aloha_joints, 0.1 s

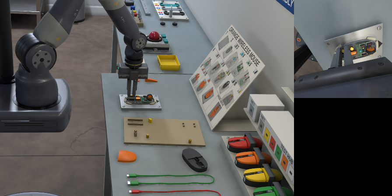R joints -22 41 105 0 34 -67, 410 144 836, 0 0 -100, 100 -2 0, 8. Torso joints 503. Base. Camera 176 -1511 1697, 16 87 -46, 99 -14 8
[-0.389, 0.707, 1.836, -0.002, 0.600, -1.161, 0.08, 0.503, 0.000, 0.000, 0.000]

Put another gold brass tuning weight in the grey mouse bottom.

[-0.388, 0.706, 1.834, -0.003, 0.603, -1.162, 0.21, 0.503, 0.000, 0.000, 0.000]
